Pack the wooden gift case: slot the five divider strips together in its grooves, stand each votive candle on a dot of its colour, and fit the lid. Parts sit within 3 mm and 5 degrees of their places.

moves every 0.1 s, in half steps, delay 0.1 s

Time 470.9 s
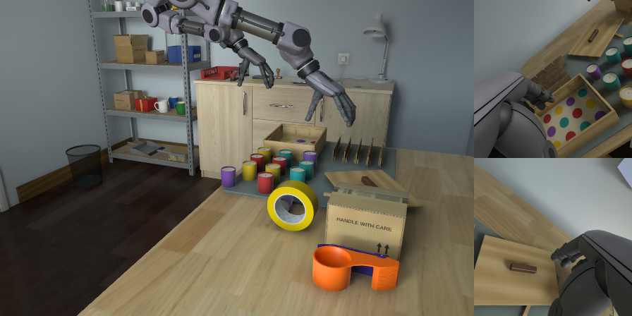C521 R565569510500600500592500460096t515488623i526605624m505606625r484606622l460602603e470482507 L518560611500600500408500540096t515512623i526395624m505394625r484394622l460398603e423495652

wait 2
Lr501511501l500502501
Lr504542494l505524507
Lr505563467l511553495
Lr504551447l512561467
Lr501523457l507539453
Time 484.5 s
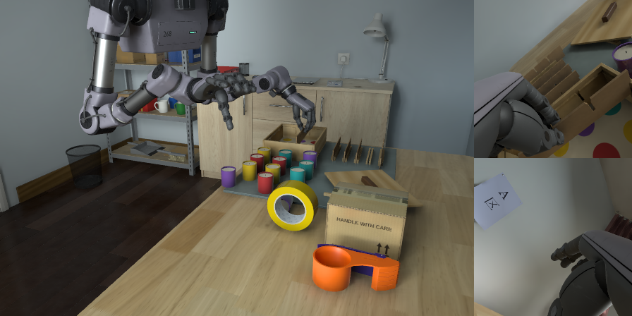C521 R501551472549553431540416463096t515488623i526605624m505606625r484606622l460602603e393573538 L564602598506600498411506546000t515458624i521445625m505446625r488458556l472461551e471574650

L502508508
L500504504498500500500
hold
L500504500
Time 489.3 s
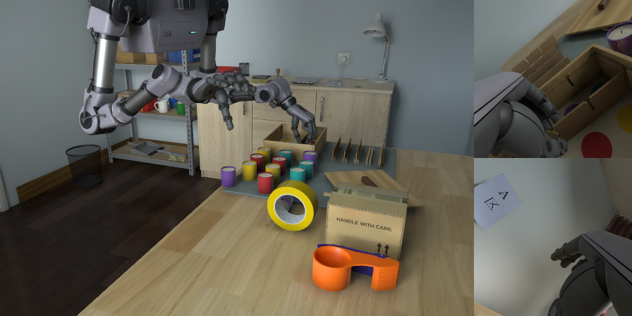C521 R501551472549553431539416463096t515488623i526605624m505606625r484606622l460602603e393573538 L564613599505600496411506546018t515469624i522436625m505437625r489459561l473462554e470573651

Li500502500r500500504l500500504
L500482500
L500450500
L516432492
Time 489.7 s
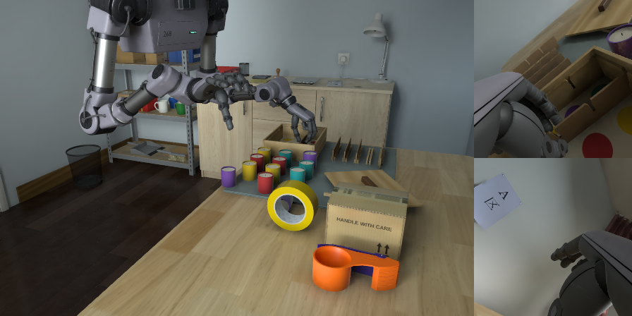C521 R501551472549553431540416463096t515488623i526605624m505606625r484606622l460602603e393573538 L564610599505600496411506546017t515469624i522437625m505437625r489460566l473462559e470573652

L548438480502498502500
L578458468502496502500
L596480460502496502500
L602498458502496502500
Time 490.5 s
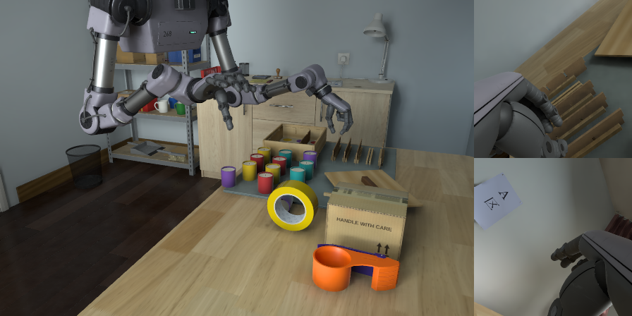C521 R501551472549553431539416463096t515488623i526605624m505606625r484606622l460602603e393573538 L596600586502600498409502542017t515469624i522437625m505437625r489460566l473462559e501573634

L604504456502496500500
L604506456502496500500
L606510456502496502500
L594520460
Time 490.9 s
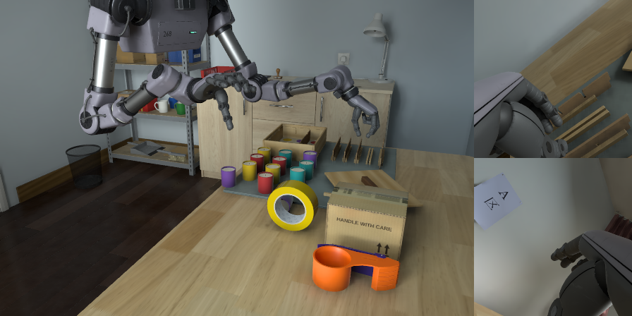C521 R501551472549553431539416463096t515488623i526605624m505606625r484606622l460602603e393573538 L615601578500600499408501540017t515469624i522437625m505437625r489460566l473462559e519566620

L570532470500498498500
L540536482500498498500
L516522492
hold
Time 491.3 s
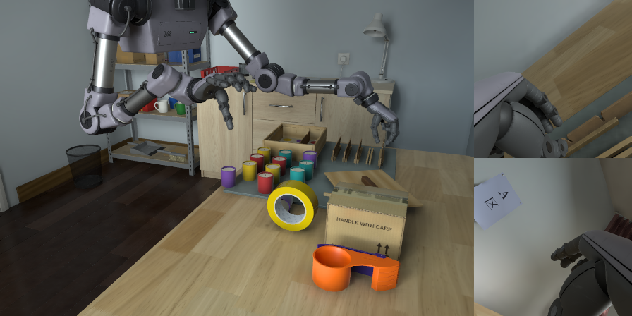C521 R502551472549553431539416463096t515488623i526605624m505606625r484606622l460602603e393573538 L630605571499600500408499539017t515469624i522437625m505437625r489460566l473462559e532555610

L500502500
hold
hold
L498518500
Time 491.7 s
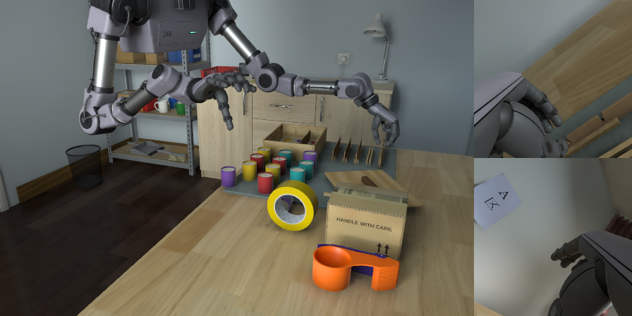C521 R501551472549553431540416463096t515488623i526605624m505606625r484606622l460602603e393573538 L630606571500600500408500539017t515469624i522437625m505437625r489460566l473462559e533554609

L498532500
L498540500
L500532500
L500520502
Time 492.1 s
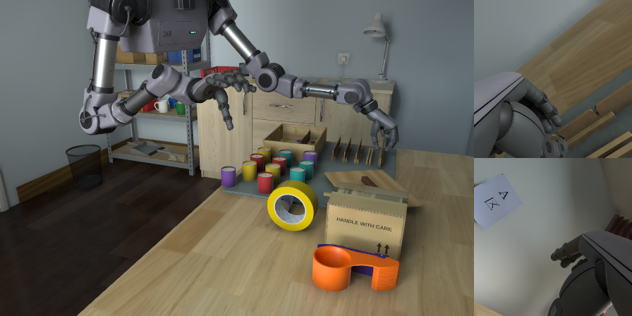C521 R501551472549553431540416463096t515488623i526605624m505606625r484606622l460602603e393573538 L630612571500600500408500539017t515469624i522437625m505437625r489460566l473462559e533554609

L500508502
hold
hold
Lt500498500i500502500m500502500
Lt500495500i500505500m500505500
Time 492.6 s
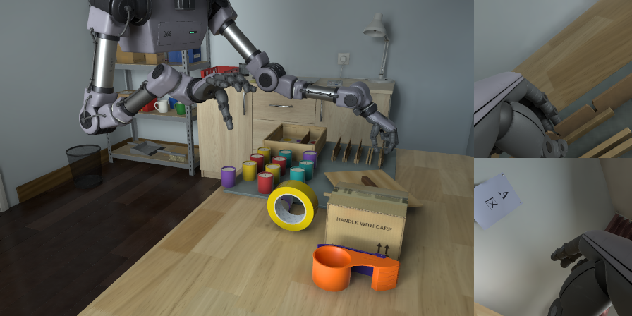C521 R501551472549553431539416463096t515488623i526605624m505606625r484606622l460602603e393573538 L630614571500600500408500539017t515469624i522437625m505437625r489460566l473462559e533554608

Li499505500m500505500
Lt500495500i499506500m500505500
Lt500496500i499506500m500505500
Lt500496500i499506500m500505500
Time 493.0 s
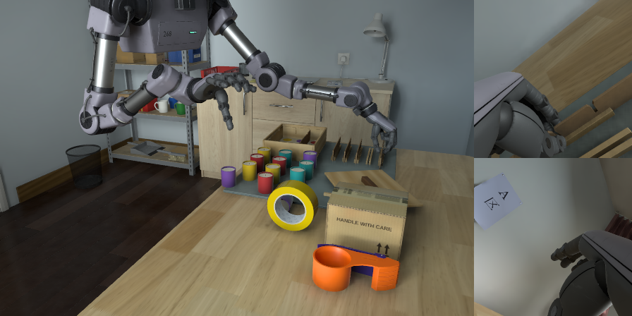C521 R501551472549553431539416463096t515488623i526605624m505606625r484606622l460602603e393573538 L630614571500600500408500539005t515463624i521444626m505443626r489460566l473462559e533554608

Lt500495500i500505500m500506500
Lt500498500i500503499m500501499
Lt501490496i499506497m500504497r500500499l500500499
Lt502481492i499511495m500508495r500500497l500500498
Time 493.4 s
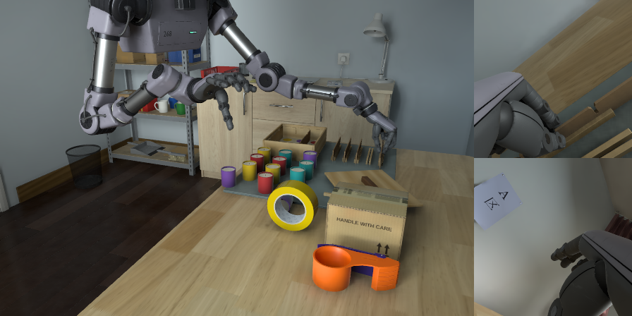C521 R501551472549553431539416463096t515488623i526605624m505606625r484606622l460602603e393573538 L630614571500600500408500539000t515462625i521447626m505447626r489460566l473462559e533554608

L498496500t503474488i499513494m500511494l500500497
L498470500i499512494r500500497
L498438500r500500497l500500498
L496410502l500500498
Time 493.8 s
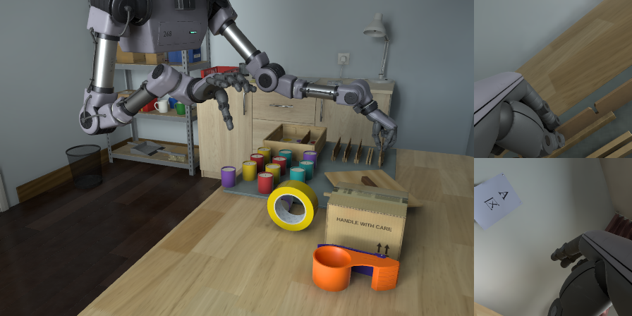C521 R501551472549553431540416463096t515488623i526605624m505606625r484606622l460602603e393573538 L630610571500600500408500538000t515460624i521448626m505448624r489460562l473462556e533554608

L486404506i499514493r500500497l500500498
L456428518
L422466532500502500500t503477490r500499497l500499498
L400492540500502498500
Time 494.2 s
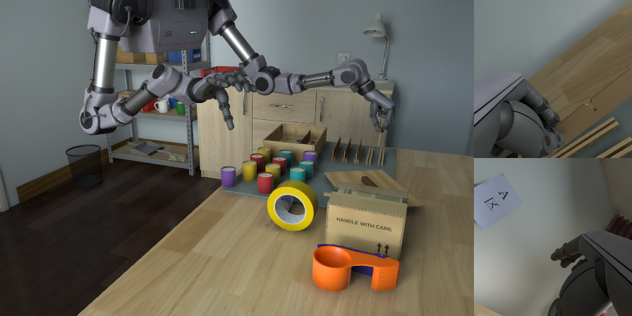C521 R502551472549553431539416463096t515488623i526605624m505606625r484606622l460602603e393573538 L627595573501600500408501538000t515459624i521447626m505448625r489460559l473462554e529558613

L396500542498502498500
L398502542498504500500i499514494r500499498l500499498
L400504542500504500500
L398504542500502498500
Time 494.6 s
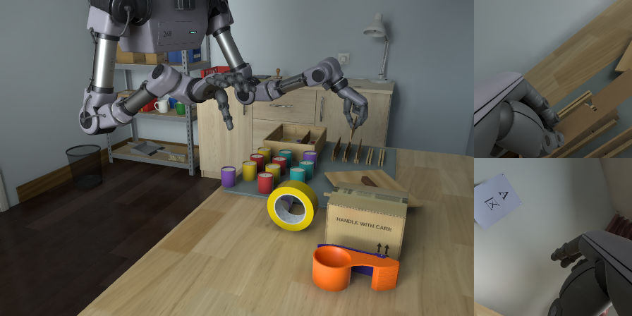C521 R501551472549553431540416463096t515488623i526605624m505606625r484606622l460602603e393573538 L606593581503600499408503540000t515460624i521447625m505448625r488458557l473461552e513569625

L394504542498502498500
L394504542
L398504542500502500500
L400504542500504500500
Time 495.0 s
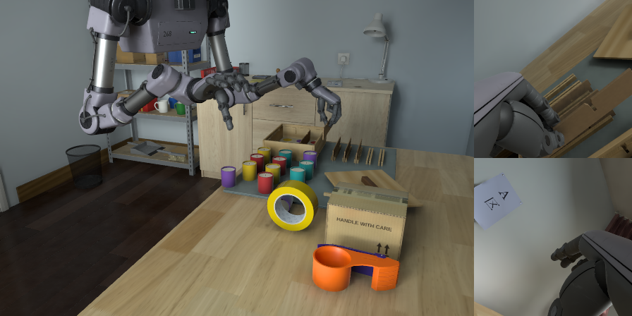C521 R501551472549553431540416463096t515488623i526605624m505606625r484606622l460602603e393573538 L585594590505600498409505541000t515459624i521447626m505448625r488458556l472461551e494575637

L400504542498504500500
L396504544498502498500
L402504540498502498500
L414508534
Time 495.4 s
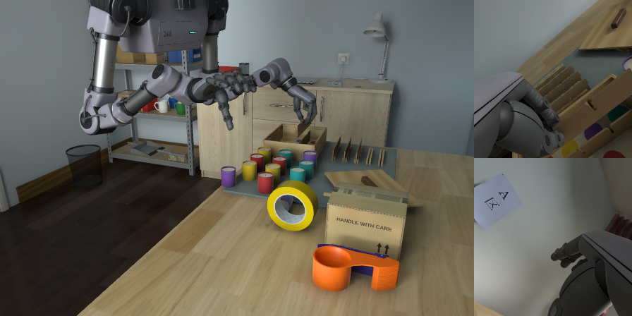C521 R501551472549553431540416463096t515488623i526605624m505606625r484606622l460602603e393573538 L562594600507600498410507543000t515459624i521447626m505448625r488458556l472461551e474574649

L434512528
L464510516
L488504506
hold
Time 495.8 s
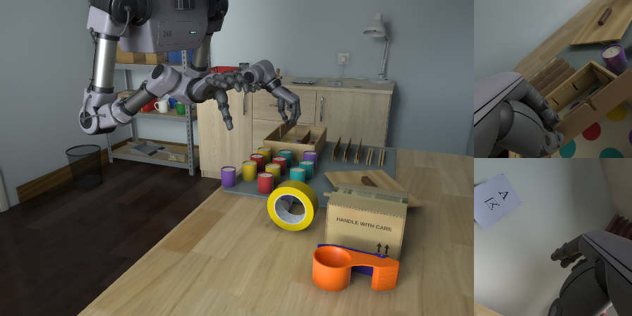C521 R501551472549553431540416463096t515488623i526605624m505606625r484606622l460602603e393573538 L551596604507600497410507543000t515459624i521447626m505448625r488458556l472461551e457570654

hold
hold
hold
hold
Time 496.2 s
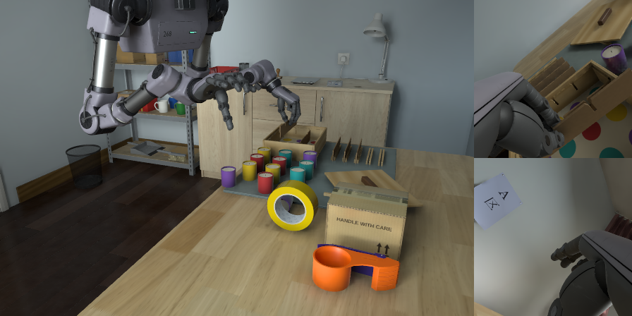C521 R501551472549553431540416463096t515488623i526605624m505606625r484606622l460602603e393573538 L551596605507600497410507543000t515459624i521447626m505448625r488458556l472461551e457570655

L502512498508498500500
L504522498514498500500
L502526496512498500500i499515493m500509495r500499500l500499500
L502520498
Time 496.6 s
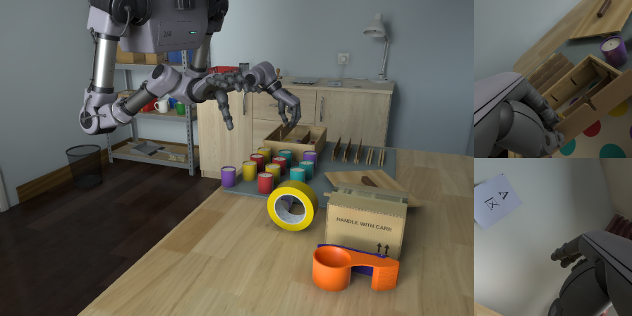C521 R501551472549553431539416463096t515488623i526605624m505606625r484606622l460602603e393573538 L551599604506600503410505543000t515459624i521447626m505448625r488458556l472461551e456571650

L498512498
L498508496
L498514496496500502500
L500520500492500502500
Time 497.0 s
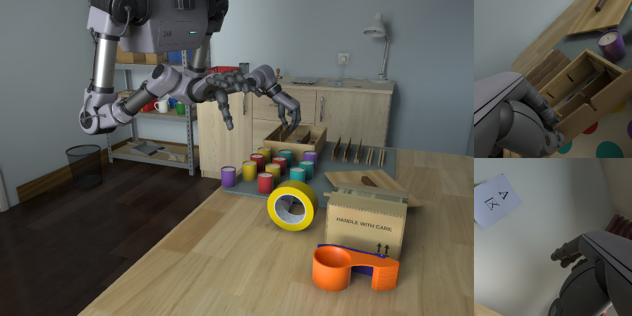C521 R501551472549553431540416463096t515488623i526605624m505606625r484606622l460602603e393573538 L551601604507600504410504543000t515459624i521447625m505448625r488457556l472460551e455571646

L502518506494500502500
L502510506
hold
hold
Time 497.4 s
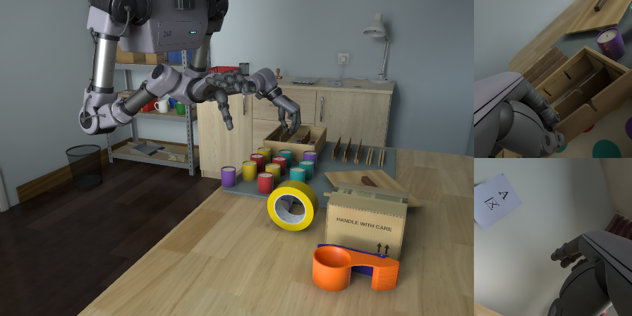C521 R501551472549553431540416463096t515488623i526605624m505606625r484606622l460602603e393573538 L551604604505600501410504542000t515459624i521447625m505447625r488457556l472460551e456570651

L500504500
hold
L500504498
hold
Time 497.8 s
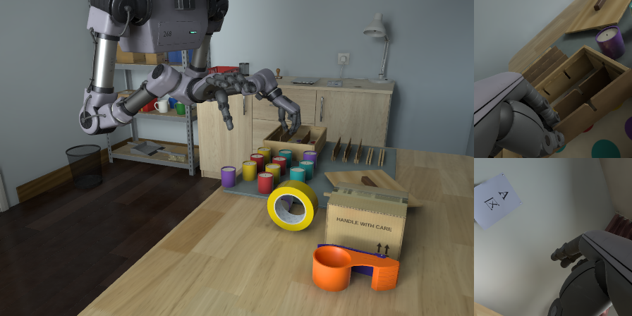C521 R501551472549553431540416463096t515488623i526605624m505606625r484606622l460602603e393573538 L551605604505600501410504542000t515459624i521447625m505447625r488457556l472460551e456570651

hold
hold
L498504500502500500500
L498508500504500498500
L500510500
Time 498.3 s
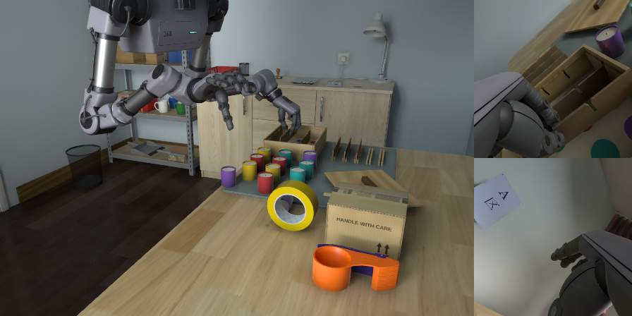C521 R501551472549553431539416463096t515488623i526605624m505606625r484606622l460602603e393573538 L551606604505600502410504543000t515459624i521447625m505447625r488457556l472460551e456571650

L500510500
hold
hold
L500502498
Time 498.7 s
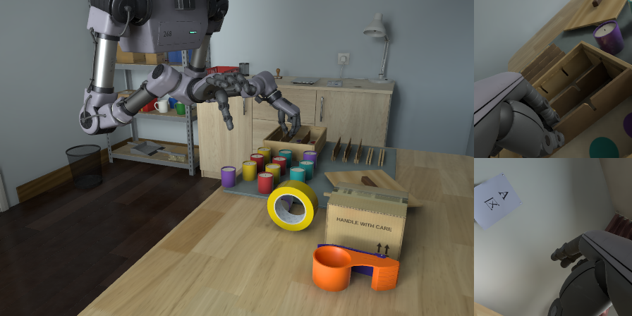C521 R501551472549553431539416463096t515488623i526605624m505606625r484606622l460602603e393573538 L551607604506600503410504543000t515459624i521447625m505447625r488457556l472460551e455570649

hold
L500504500498500502500
L500504502496500502500
hold
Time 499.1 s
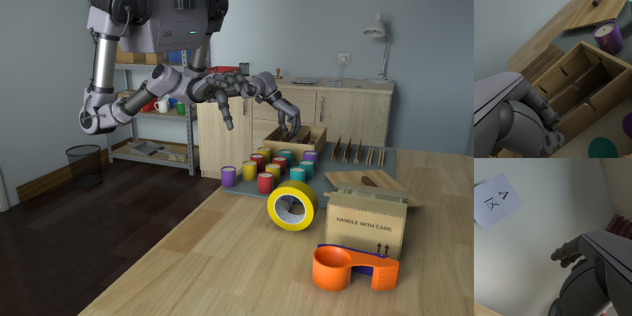C521 R501551472549553431540416463096t515488623i526605624m505606625r484606622l460602603e393573538 L551608604505600502410504542000t515459624i521447625m505447625r488457556l472460551e455571650

Lt504477489m500509496
hold
hold
hold
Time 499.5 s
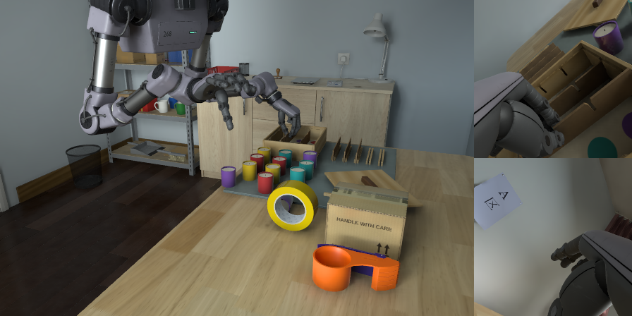C521 R501551472549553431540416463096t515488623i526605624m505606625r484606622l460602603e393573538 L551608604505600501410504542000t515459624i521447625m505447625r488457556l472460551e455570651

L500502500
L500504500500500498500
L500506500
L498508500
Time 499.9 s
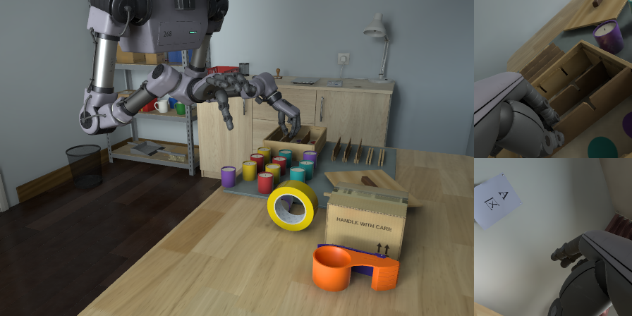C521 R501551472549553431539416463096t515488623i526605624m505606625r484606622l460602603e393573538 L551608604506600501410505542000t515459623i521447626m505447625r488457556l472460551e455570651

L500510500
L500510498
L500510498
L500510500
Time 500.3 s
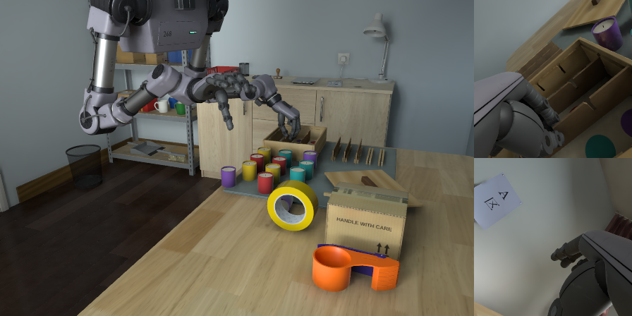C521 R501551472549553431539416463096t515488623i526605624m505606625r484606622l460602603e393573538 L551610604506600501410505542000t515459623i521447625m505447625r488457556l472460551e455570651

L500510500
L500508498
hold
L500502500
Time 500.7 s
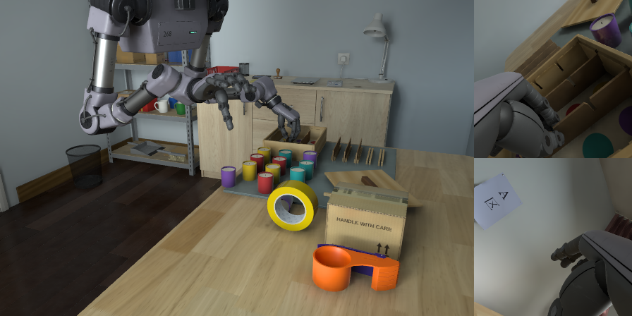C521 R501551472549553431540416463096t515488623i526605624m505606625r484606622l460602603e393573538 L551612604506600501410505542000t515459623i521447625m505447625r488457556l472460551e454570651

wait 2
Lt502489496i499508497m500505498
Lt500501500i500501500m500501500
Li500499500m500499500
hold
Lt500500499i500499500m500499500
